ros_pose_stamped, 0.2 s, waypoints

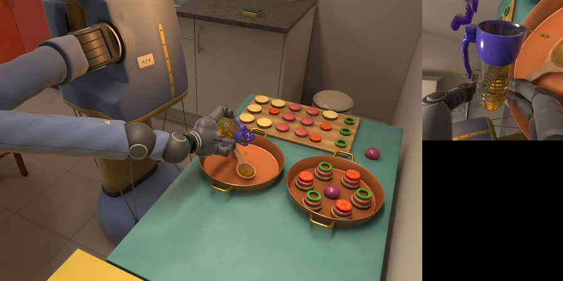R 600 -137 103, -5 95 -30, 16 -29 -94, 50, tips 0 -38 176, 15 34 178, -15 36 178. Base. Camera 1136 -894 729, -51 63 -59, 78 62 0
pose: {position: {x: 0.5996, y: -0.1367, z: 0.1031}, orientation: {x: -0.802, y: -0.079, z: -0.027, w: 0.592}}
gripper: {position: 0.0504}
thumb: {thumb_x: 0.0000, thumb_y: -0.0383, thumb_z: 0.1758}
index: {index_x: 0.0152, index_y: 0.0336, index_z: 0.1777}
middle: {middle_x: -0.0152, middle_y: 0.0357, middle_z: 0.1778}
base: {forward: 0.0000, left: 0.0000, turn_left: 0.000}

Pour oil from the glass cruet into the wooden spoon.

pose: {position: {x: 0.6001, y: -0.1369, z: 0.1053}, orientation: {x: -0.809, y: -0.091, z: -0.042, w: 0.580}}
gripper: {position: 0.0356}
thumb: {thumb_x: 0.0000, thumb_y: -0.0164, thumb_z: 0.1699}
index: {index_x: 0.0152, index_y: 0.0154, index_z: 0.1727}
middle: {middle_x: -0.0152, middle_y: 0.0174, middle_z: 0.1734}
